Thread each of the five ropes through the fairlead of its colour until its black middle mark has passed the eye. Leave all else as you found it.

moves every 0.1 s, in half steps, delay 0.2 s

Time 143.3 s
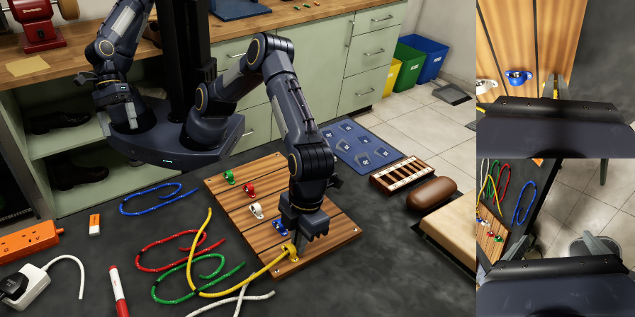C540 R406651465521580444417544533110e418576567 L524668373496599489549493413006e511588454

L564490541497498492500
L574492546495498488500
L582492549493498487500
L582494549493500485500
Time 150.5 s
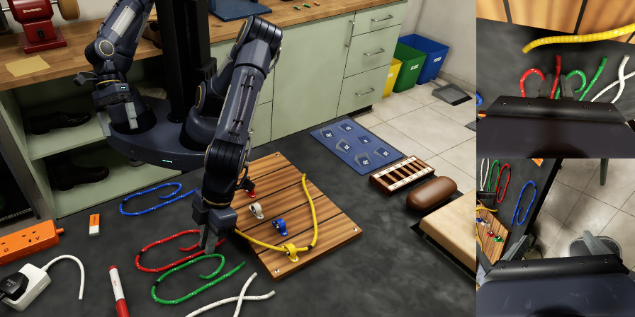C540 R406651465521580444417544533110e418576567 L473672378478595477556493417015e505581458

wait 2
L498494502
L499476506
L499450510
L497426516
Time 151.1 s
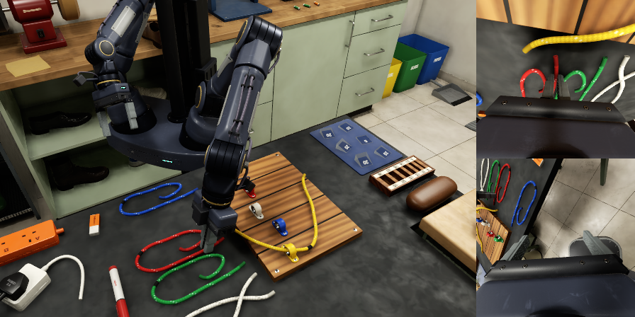C540 R406651465521580444417544533110e418576567 L473672378478595478556493417007e505581458

L494416527498500500500
L493428555494504497500
L493450583489508493500
L497478601487510491500
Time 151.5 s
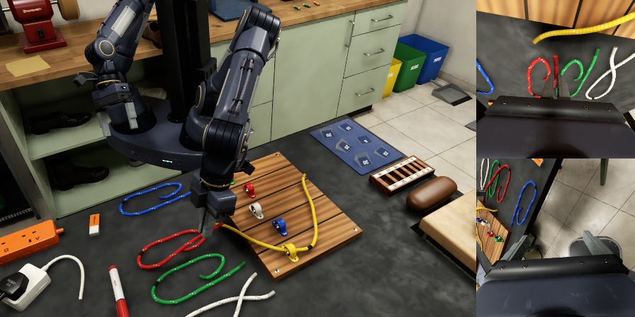C540 R406651465521580444417544533110e418576567 L473659381478595477556492417007e504576465

L503504602487510491500
L517532587492506495500
L534548567
L544542550
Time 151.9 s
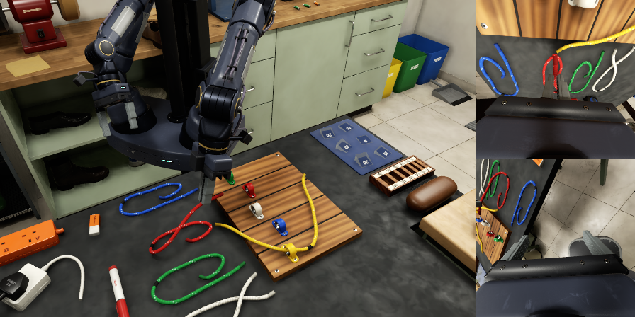C540 R406651466521580444417544533110e418576567 L472653399482594470550482415007e502568486

L545528536
L530512522
L513504509
L502500504
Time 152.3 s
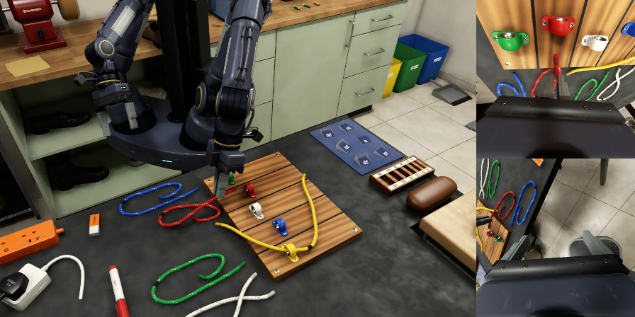C540 R406651466521580444417544533110e418576567 L480662410482593468549480415007e501566495

hold
L500498502
hold
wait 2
L508508499504500496500
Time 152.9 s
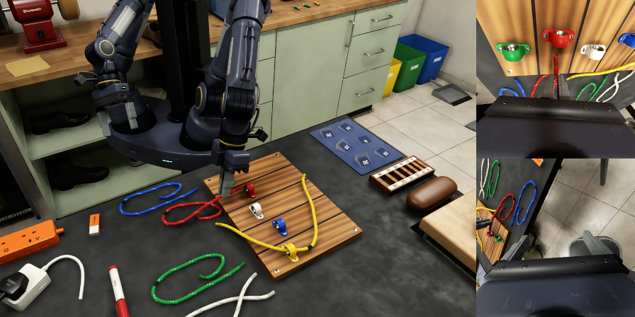C540 R406651466521580444417544533110e418576567 L482662412483593469549480415007e500566496

L516514499505498490500
L520516502505498490500
L521508506503498492500
L521504512
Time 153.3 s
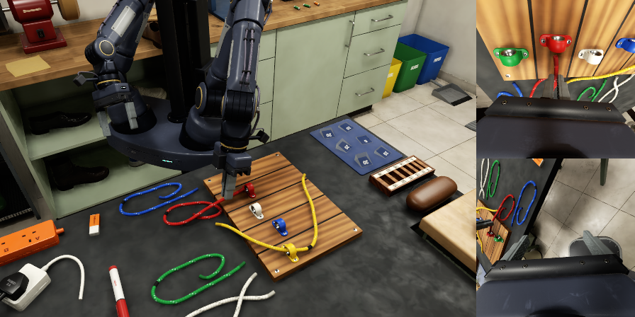C540 R406651465521580444417544533110e418576567 L485665411487595471549480415007e501566494

L519500514502500498500
L519500516502500498500
L519498516
L519498516500500498500
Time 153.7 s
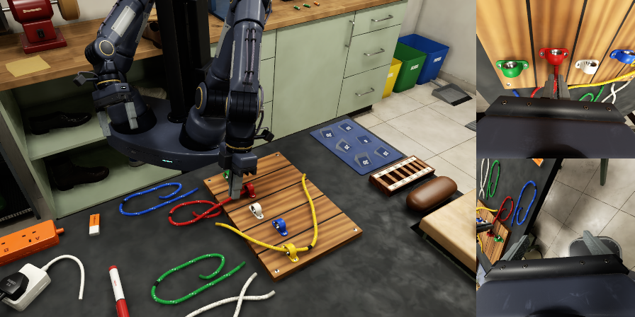C540 R406651466521580444417544533110e418576567 L489666414489596472549481415007e501566494

L517498517502500498500
L513498511
L506498505
L502498502500500498500
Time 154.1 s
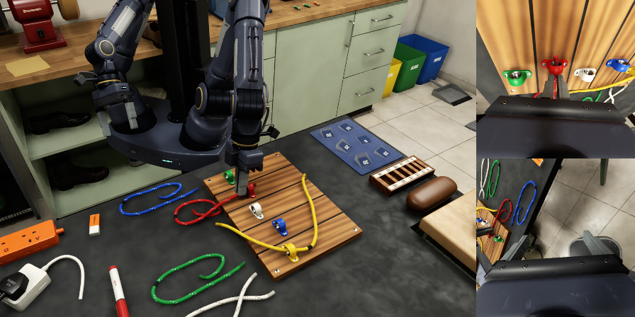C540 R406651466521580444417544533110e418576567 L493666417491596473548481415007e500566497

L500498502
hold
hold
L498498502500500500534
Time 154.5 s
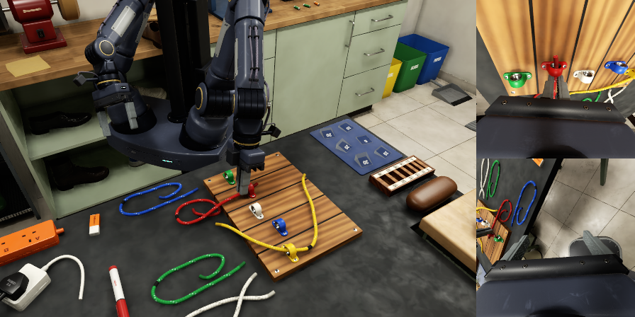C540 R406651466521580444417544533110e418576567 L494665417491596473548481415007e500566498

hold
hold
hold
hold
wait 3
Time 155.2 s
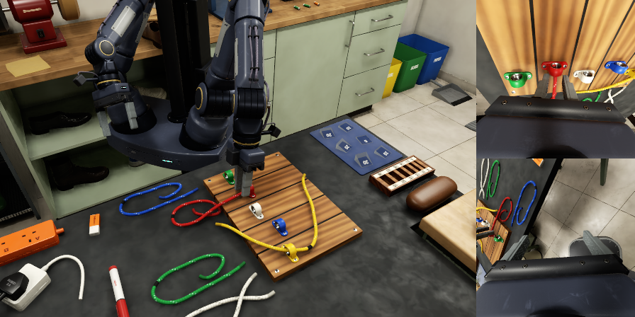C540 R406651466521580444417544533110e418576567 L494665417491596473548481415034e500566498

L504490504500500502500
L511476511500500504500
L522470518503500506500
L534478525503500508500
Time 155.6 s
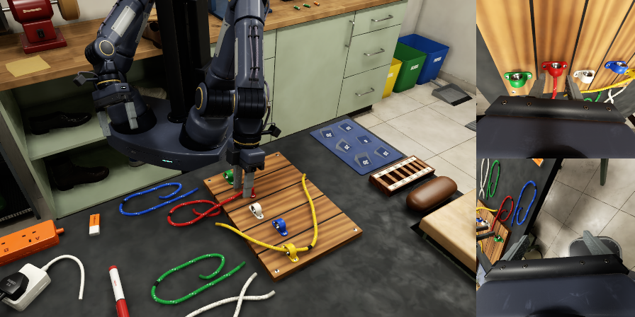C540 R406651466521580444417544533110e418576567 L494665417491596474548481415041e499566498

L536496525503500510500
L528512520503500508500
L517522511
L506526505502502502500
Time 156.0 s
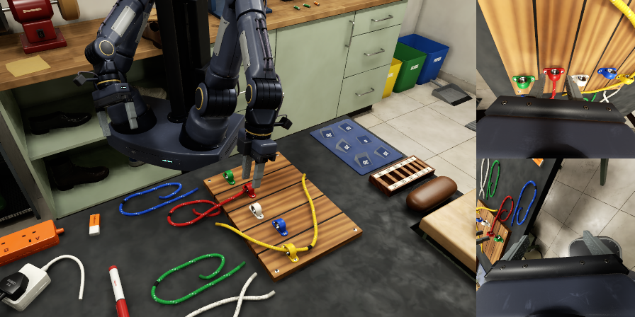C540 R406651466521580444417544533110e418576567 L500661421486596475549485414041e498565503

L500522502
L498512502
L498504502
L498500502
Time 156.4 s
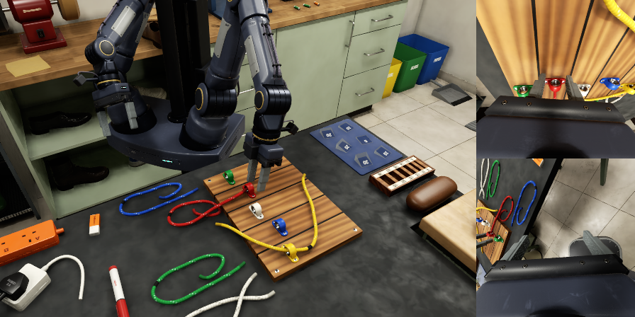C540 R406651466521580444417544533110e418576567 L503666423483596477549488414041e499565499

hold
L498500500
hold
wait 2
R511496491496488502460e499496488
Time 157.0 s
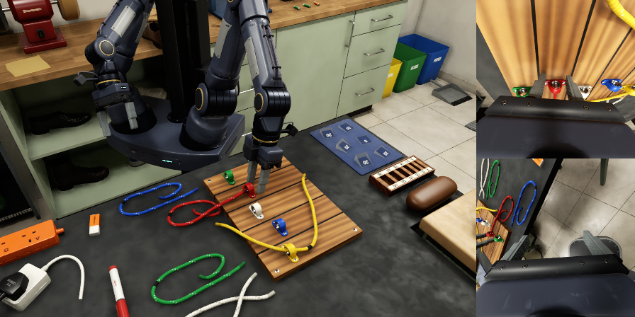C540 R406651466521580444417544533110e418576567 L503667423483596477549488414041e499565499

R526494478492476503460e490486475
R545490462488460505460e474472458
R556488451485450507500e455462444
R560488449481444508500e446460432
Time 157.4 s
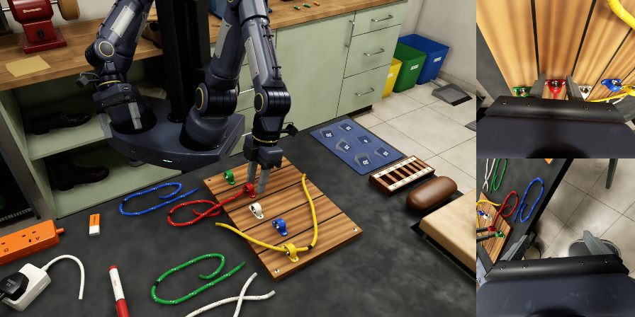C540 R409651463524579444414544525110e417575565 L503667423483596477549487414041e499565499

R564486448481442508460e449466424
R564486448481442508460e463476421
R566486446481440508460
R564486448481440508463
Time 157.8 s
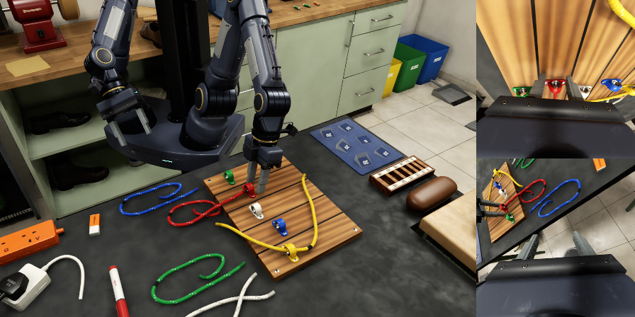C540 R423648451543575449410538480063e408567551 L503667423483596477549487414041e499565499

R564486450481440508500
R562488453481442508500
R560492455483442508500
R561496457483440508500
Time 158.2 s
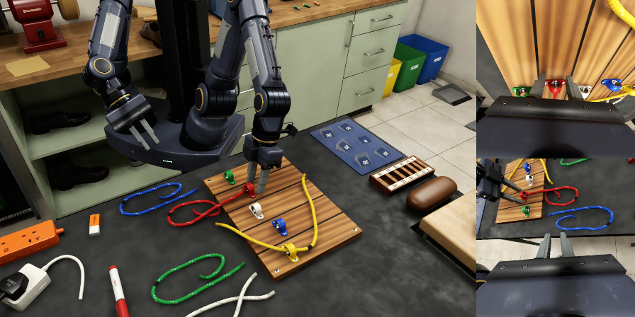C540 R437646440558572461425527439019e407566534 L503667423483596477549487414041e499565499

R564500454481438508500
R568506454481440508500e537542417
R570510454481442508500e551556419
R572516456481442508500e561570420
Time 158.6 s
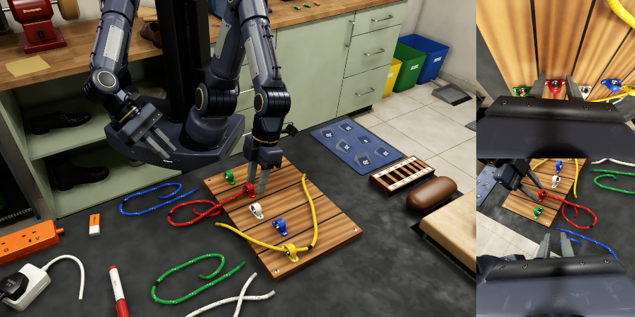C540 R449646431566571476452515413019e412571517 L503667423483596477549487414041e499565499

R573520458481442508500e549574419
R569522460483442508500
R569522458483442508500
R561520461483448508500
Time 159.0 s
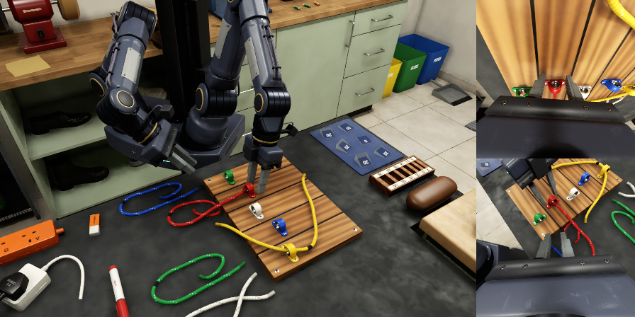C540 R466649420567574498498499400019e423584500 L503667423483596477549487414041e499565499

R555518465482452506500
R552522475486460505500e506592433
R549530490490472503500e506576451
R545536504494484501500e504546474
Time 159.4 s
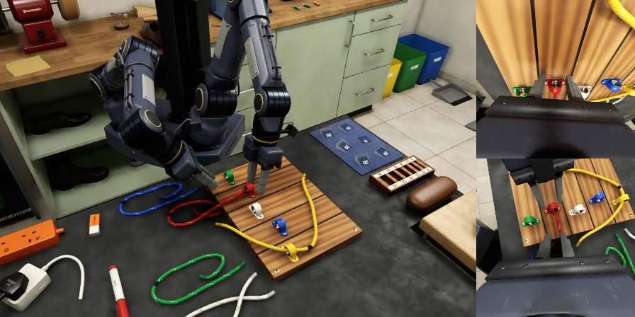C540 R478654412560579513535489407019e425601483 L503667423483596477549487414041e499565499

R535536511e503516492
R523536512498498500500e502504500
R513530509
R504520504
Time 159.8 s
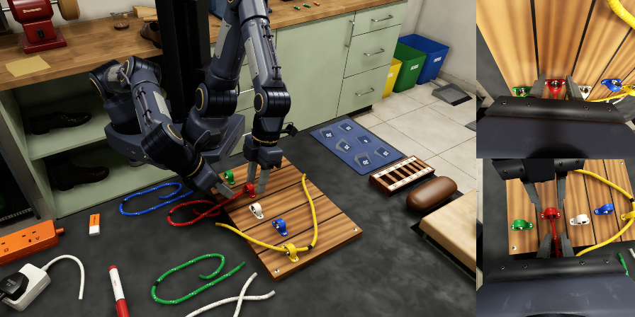C540 R487662413558580517545487412019e426612476 L503667423483596477549487414041e499565499

R500512504e496500498
hold
R500498502
hold
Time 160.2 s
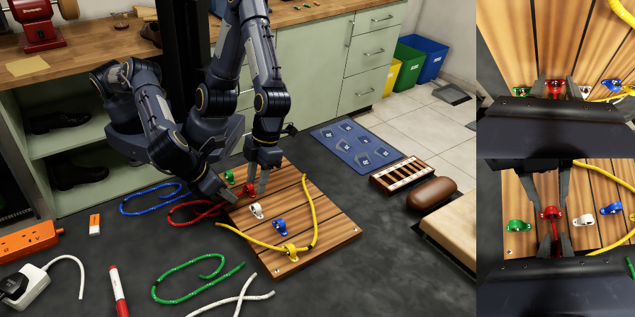C540 R488667413557580517545486412019e426613476 L503667423483596477549488414041e499565499

hold
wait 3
R498498504
hold
hold
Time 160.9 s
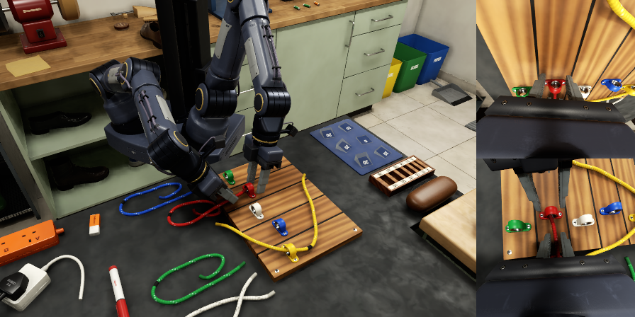C540 R488667413557580517545486412019e426612476 L503667423483596477549488414041e499565499

hold
R498498504500500500481
hold
hold
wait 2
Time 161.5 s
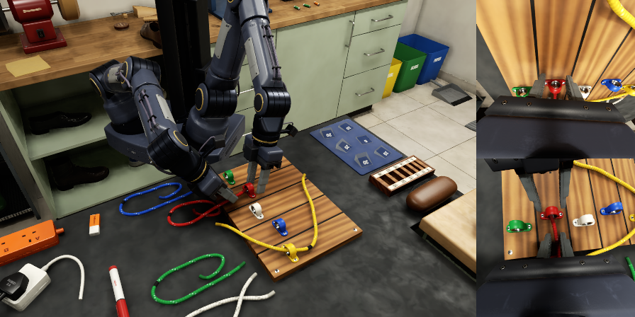C540 R488666414557580517545486412017e426612477 L503667423483596477549488414041e499565499

hold
R502496504
R509490507
R515490513
R519492516
R519496516
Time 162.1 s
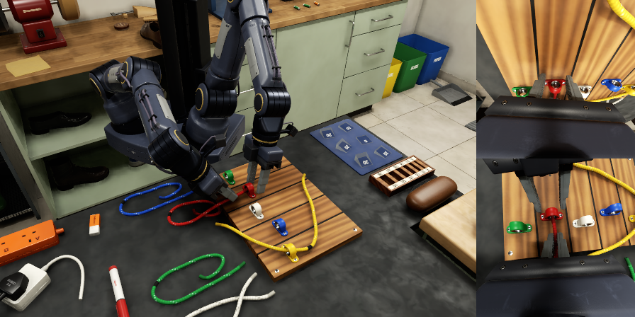C540 R489666414557580517545487412006e426612477 L503667423483596477549488414041e499565499

R521498516
R517500513
R511498509
hold
